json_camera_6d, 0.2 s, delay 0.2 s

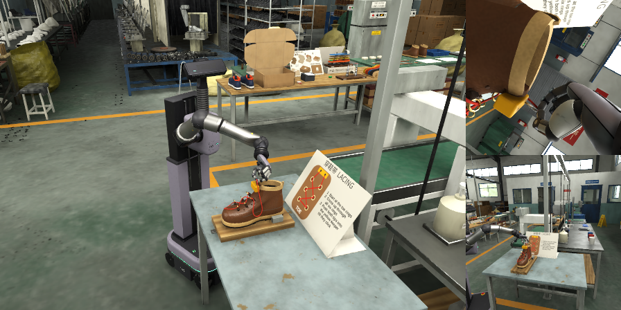R 97 104 1437, -60 68 -42, 75 29 -60, 0, tips 14 33 90, 17 43 92, 6 37 57, -8 35 51. Base. Camera 968, -1 -90 -44
{"arm": {"position": [0.097, 0.104, 1.437], "rotation": [0.287, 0.674, 0.680, 0.746, 0.288, -0.600], "gripper": 0.000, "thumb": [0.014, 0.033, 0.090], "index": [0.017, 0.043, 0.092], "middle": [0.006, 0.037, 0.057], "ring": [-0.008, 0.035, 0.051]}, "base": [0.000, 0.000, 0.000]}

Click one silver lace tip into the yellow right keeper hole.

{"arm": {"position": [0.096, 0.116, 1.442], "rotation": [0.286, 0.675, 0.681, 0.746, 0.289, -0.600], "gripper": 0.000, "thumb": [0.016, 0.044, 0.084], "index": [0.018, 0.032, 0.084], "middle": [0.006, 0.037, 0.056], "ring": [-0.008, 0.035, 0.051]}, "base": [0.000, 0.000, 0.000]}
